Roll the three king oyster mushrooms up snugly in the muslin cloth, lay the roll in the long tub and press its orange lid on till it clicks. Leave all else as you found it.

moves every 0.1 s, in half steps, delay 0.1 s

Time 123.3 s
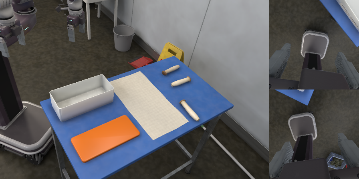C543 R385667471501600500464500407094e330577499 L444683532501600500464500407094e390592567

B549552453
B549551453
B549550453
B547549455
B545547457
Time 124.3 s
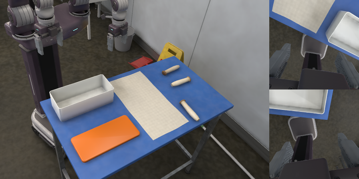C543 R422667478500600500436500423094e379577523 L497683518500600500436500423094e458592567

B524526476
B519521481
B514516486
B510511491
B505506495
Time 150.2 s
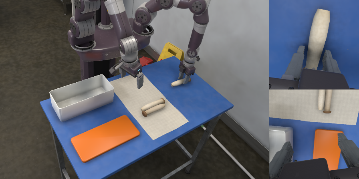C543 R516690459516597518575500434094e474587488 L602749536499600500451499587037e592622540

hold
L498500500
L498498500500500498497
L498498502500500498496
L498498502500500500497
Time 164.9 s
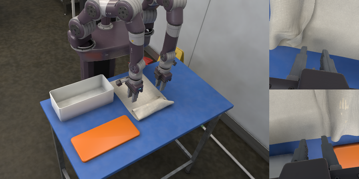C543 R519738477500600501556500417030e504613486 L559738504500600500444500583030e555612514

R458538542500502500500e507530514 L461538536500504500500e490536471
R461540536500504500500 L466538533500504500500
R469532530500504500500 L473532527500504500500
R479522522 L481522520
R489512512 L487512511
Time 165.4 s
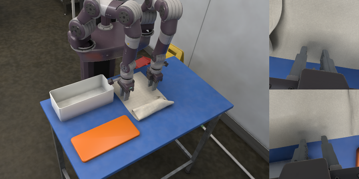C543 R510747487500600500553500415030e505620490 L550748512500600500447500585030e552620507

R495504505
Re468506515
Re468504515
Re468504515
Re468504515
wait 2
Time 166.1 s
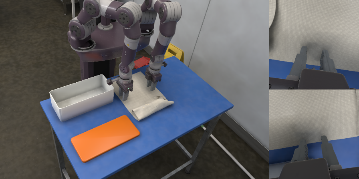C543 R509748488500600500553500415030e505622490 L549749513500600500447500585030e551622506

B499500500
B491501501
B477502503
B463504505
B452505506
L496496509 B446506507
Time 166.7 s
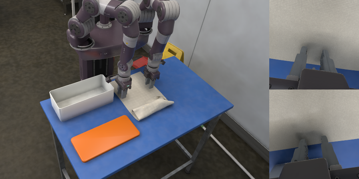C543 R506749495500600501554501416030e502621499 L546749521500600501446500584030e548622515

B447505507
B455505506
B467504504
B482502502
hold
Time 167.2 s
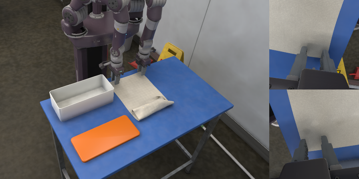C543 R495748521500600500556500417030e492622522 L535749547500600499444501583030e538622540

hold
hold
hold
R497498505
hold
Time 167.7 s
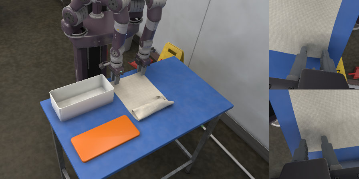C543 R495749520500600501556501417030e491622523 L535749547500600500444500583030e537622541

hold
hold
R498500500 L498500500
R494504501 L492506500
R490510500 L487510501
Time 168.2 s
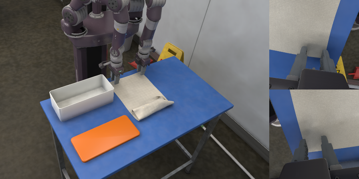C543 R495749521500600500556501417030e491622523 L535749547500600500444500583030e537622541

R492512500 L487512501
R494510501 L490510500
R496506499 L494508501
R498504500
R498504502 L498502502
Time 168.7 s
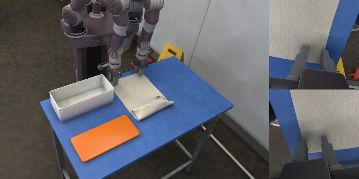C543 R493752521500600500556501417030e492625522 L532752547500600500444500583030e535626538

L498502502
R500502502 L500504502
R500504502
L498502502
R498502502 L498502502
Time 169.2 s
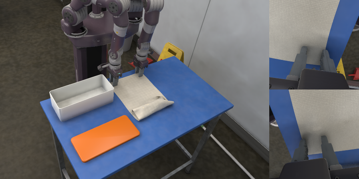C543 R493753521500600500556500417030e492626521 L532753547500600500444500583030e535627538

hold
hold
hold
R500502498500500500493 L500502498500500500493
R503502495 L503502495
R504502493500500500493 L506502491
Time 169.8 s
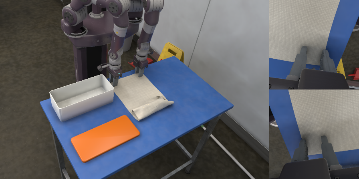C543 R494753521500600500556500417023e492626521 L532753547500600500444500583030e535627538

R507502489 L507502489500500500493
R507504489500500500494 L507502489
R506502493 L506502491500500500494
R503502495500500500497
L500504498500500500497
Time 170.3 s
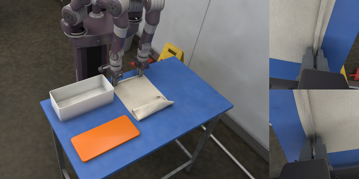C543 R495753518500600500556500417010e492626520 L534753545500600500444500583009e536626538

R500502500500500500497
L500502500
hold
L500502500500500500497
hold
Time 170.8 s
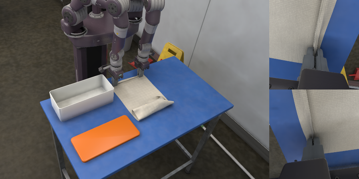C543 R495753518500600500556500417001e492626520 L534753545500600500444500583007e536626538

R500502500500502500504
hold
hold
L500504500500500500504
hold
hold
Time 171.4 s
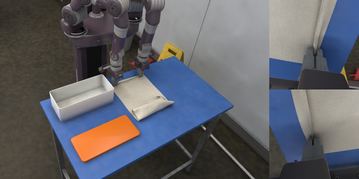C543 R495753518500600500555500417002e492626520 L534753544500600500444500583006e536627538

hold
R503492497 L503492497
R507478489 L507478489
R515456479 L513456478
R524434468 L522432468
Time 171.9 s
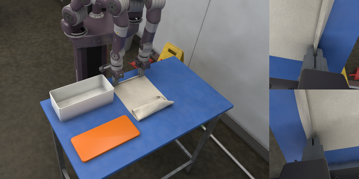C543 R496750516500600500555500417002e491624519 L535750543500600500444499583006e536624539

R528418457 L528416457
R537408447500500500500 L534408448
R540406439 L540408441500500500500
R546408435e475450492 L546408435e499468524
R549412429 L549412429e497464532
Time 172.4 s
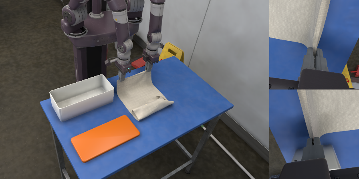C543 R506727502500600500555500417002e482608518 L545727529500600500444500583006e535605549

R552418426 L549416427e499476522
R555426422498500500500 L552426424498500498500e505490507
R558434417497500497500 L558434417497500497500e514502491
R562448409493500496500 L562448409495500497500e519518480
R565460404491500494500 L565460406491500494500e523528472
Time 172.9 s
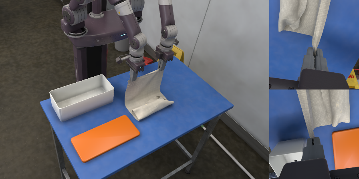C543 R521707480501600499556499417002e479603514 L559707507501600499444502583006e537600553

R567476403486500491500 L567476403486500491500e524538467
R568492399480500487500 L568492401480500487500e525546463
R568512401475500482500 L568512401475500484500e525554461
R567532404472500479500 L567532404472500479500e525560461
R562552409470500479500 L562552409470500479500
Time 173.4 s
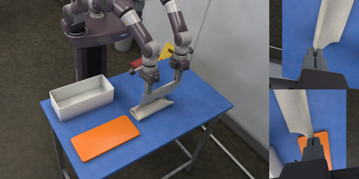C543 R539705453511598484554480418002e486615505 L578705480511598484445520581006e543611544

R556568416470500479500 L556568418470500479500
R549582431471500481500 L549582431471500481500
R539592445475500484500 L540592443475500484500
R529592462481500485500 L528594459480498487500
R518590473486500489500 L518590473486500489500
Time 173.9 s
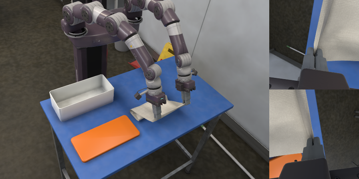C543 R552726433525589462549455426002e492638497 L591726460525589462450546574006e549633534

R509582486 L509582486
R506572493495500497500 L503572495495500497500
R503552497 L500552498
R500532502 L498534500
R497514503 L497516503
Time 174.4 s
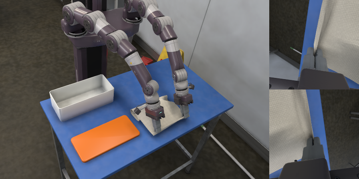C543 R554745429528586457548449428002e494659495 L594744456529586457452551571006e551653531

R497504503
hold
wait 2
L498498502
hold
R498498502498500498518 L498498502500500500514
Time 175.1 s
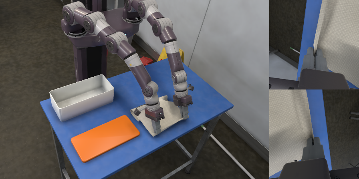C543 R554746429528586457548449428002e494661495 L594746456529586457452552571006e551655531

hold
R497498503500500500500
hold
R497496503 L497496503
R495488505 L497490505
